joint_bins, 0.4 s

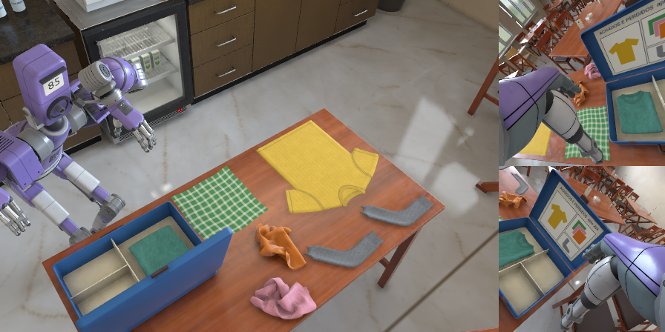R joints 40 125 37 79 119 -94 10, 418 -397 468, 0 0 -100, 100 0 0, 96, tips 15 -12 123, 21 106 124, 4 106 125, -13 107 122. L joints 164 9 -67 67 81 -111 56, 518 -12 458, 0 0 -100, -100 0 0, 96, tips 15 12 123, 21 -106 124, 4 -106 125, -13 -107 122. Torso joints 262. Base. Camera 1269 -682 1486, -29 57 -77, 87 49 3

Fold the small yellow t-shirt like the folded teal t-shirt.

128 128 128 128 128 128 128 255 128 128 128 128 128 128 128 128 128 128 128 128 128 128 128 128 128 128 128 255 128 128 128 128 128 128 128 128 128 128 128 128 128 134 148 126
